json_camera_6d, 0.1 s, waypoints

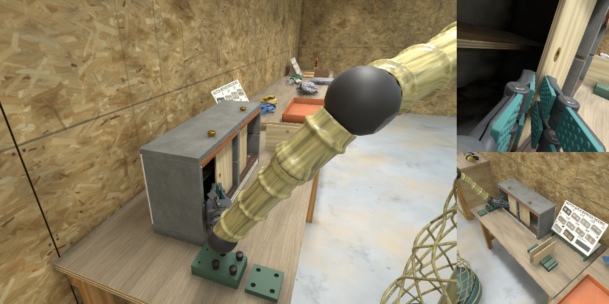R -40 141 914, -11 -40 91, 99 -5 9, 9. Base. Camera 632, -1 -91 -42
{"arm": {"position": [-0.040, 0.141, 0.914], "rotation": [-0.013, -0.916, -0.400, 0.994, -0.054, 0.092], "gripper": 0.009}, "base": [0.000, 0.000, 0.000]}

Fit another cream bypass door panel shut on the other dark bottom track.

{"arm": {"position": [-0.041, 0.141, 0.915], "rotation": [-0.008, -0.917, -0.398, 0.994, -0.051, 0.096], "gripper": 0.019}, "base": [0.000, 0.000, 0.000]}
